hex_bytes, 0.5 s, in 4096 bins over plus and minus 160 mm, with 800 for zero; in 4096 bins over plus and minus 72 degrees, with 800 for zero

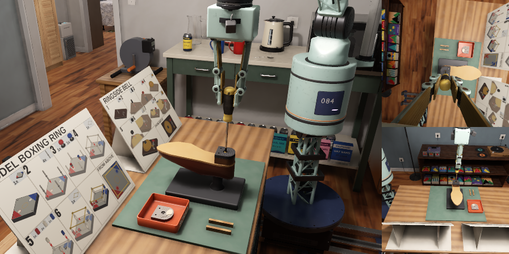R 110 344 912, 0 100 0, -95 0 33, 32. Base. Camera 1505, 0 43 90, 100 -1 0

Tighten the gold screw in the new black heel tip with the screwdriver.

7FC8087F37FF7FF391FFF800800800
